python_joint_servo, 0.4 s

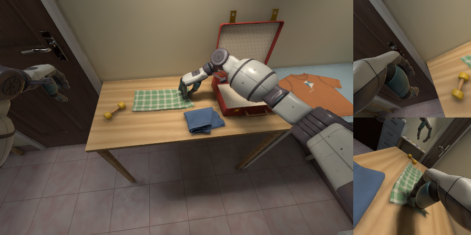R joints 77 37 -53 79 100 -69 -65, 771 -120 23, 0 19 -98, 3 98 19, 0, tips 18 49 153, 29 60 154, 4 59 154. L joints 41 47 -1 124 30 -84 34, 685 405 185, 20 4 -98, -96 -18 -21, 41, tips 22 -27 153, 29 -88 155, 6 -88 155. Torso joints 435. Base. Head -6 54. Camera 208 -7 600, 59 -6 -81, -10 -99 0
right.servo_j([1.349, 0.639, -0.917, 1.370, 1.738, -1.207, -1.131])
right.gripper.move(0.000)
right.move_thumb(0.018, 0.049, 0.153)
right.move_index(0.029, 0.060, 0.154)
right.move_middle(0.004, 0.059, 0.154)
left.servo_j([0.720, 0.828, -0.024, 2.167, 0.520, -1.462, 0.586])
left.gripper.move(0.041)
left.move_thumb(0.022, -0.027, 0.153)
left.move_index(0.029, -0.088, 0.155)
left.move_middle(0.006, -0.088, 0.155)
torso.move(0.435)
base.move(0.000, 0.000, 0.000)
head.move(-0.104, 0.942)

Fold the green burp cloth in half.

right.servo_j([1.368, 0.646, -0.937, 1.386, 1.734, -1.206, -1.106])
right.move_thumb(0.026, 0.086, 0.136)
right.move_index(0.028, 0.037, 0.143)
right.move_middle(0.007, 0.048, 0.148)
left.servo_j([0.718, 0.828, -0.024, 2.167, 0.519, -1.461, 0.586])
left.move_index(0.030, -0.089, 0.155)
